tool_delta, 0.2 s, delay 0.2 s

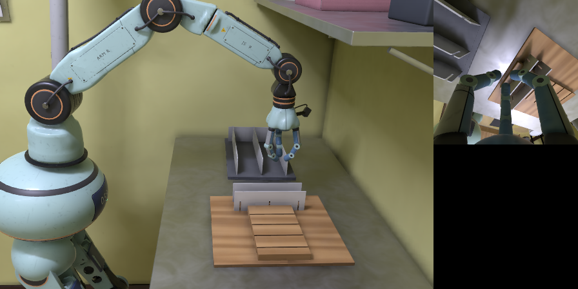R 193 467 1038, 3 100 0, 4 0 -100, 19, tips 0 -18 147, 15 9 146, -15 9 147. Base. Camera 596, 1 39 92, 100 -2 0

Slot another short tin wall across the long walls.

R496592517500498500499t500500500i500500500m500500500 B500500500
